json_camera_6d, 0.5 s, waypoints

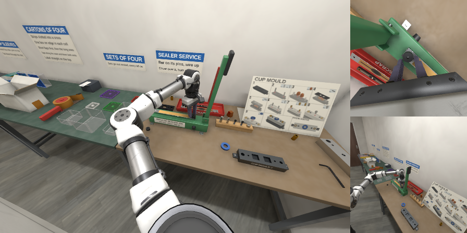R 103 -18 701, 11 78 62, -76 46 -45, 29. Base. Camera 1334, 0 -76 -65
{"arm": {"position": [0.103, -0.018, 0.701], "rotation": [0.638, 0.422, -0.644, -0.762, 0.464, -0.451], "gripper": 0.029}, "base": [0.000, 0.000, 0.000]}

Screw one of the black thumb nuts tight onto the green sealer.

{"arm": {"position": [0.109, -0.009, 0.694], "rotation": [0.642, 0.478, -0.600, -0.766, 0.432, -0.476], "gripper": 0.000}, "base": [0.001, 0.000, 0.000]}
